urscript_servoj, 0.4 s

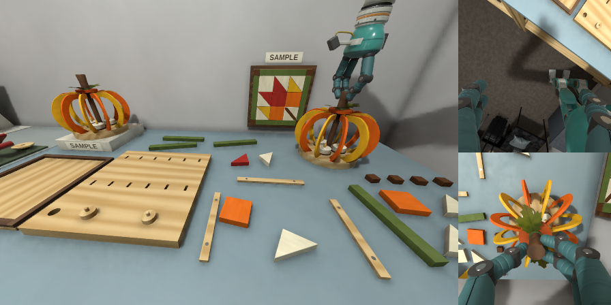R joints 74 91 -64 80 99 -89 34, 457 -524 176, -1 -1 -100, 89 -45 -1, 14, tips 0 -16 145, 12 16 146, -12 14 146. L joints 107 110 -71 124 -61 101 -49, 299 371 317, 1 0 -100, 0 -100 0, 126, tips 0 75 145, 12 -74 147, -12 -74 147. Torso joints 476. Base. Head -25 29. Camera 190 -39 235, 79 -37 -48, -43 -90 0
servoj([1.2997, 1.5849, -1.1097, 1.3922, 1.7349, -1.5581, 0.5916]) # right
rq_move(227) # right
set_thumb([0.000, -0.016, 0.145]) # right
set_index([0.012, 0.016, 0.146]) # right
set_middle([-0.012, 0.014, 0.146]) # right
servoj([1.8686, 1.9217, -1.2329, 2.1612, -1.0648, 1.7671, -0.8554]) # left
rq_move(0) # left
set_thumb([0.000, 0.075, 0.145]) # left
set_index([0.012, -0.074, 0.147]) # left
set_middle([-0.012, -0.074, 0.147]) # left
set_torso([0.476])
set_base([0.000, 0.000, 0.0000])
set_head([-0.4408, 0.4989])

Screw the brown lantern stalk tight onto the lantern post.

servoj([1.3182, 1.5855, -1.1442, 1.3891, 1.7491, -1.5437, 1.2922]) # right
rq_move(255) # right
set_thumb([0.000, 0.001, 0.138]) # right
set_index([0.012, 0.003, 0.142]) # right
set_middle([-0.012, 0.002, 0.141]) # right
servoj([1.8672, 1.9190, -1.2346, 2.1603, -1.0658, 1.7660, -0.8546]) # left
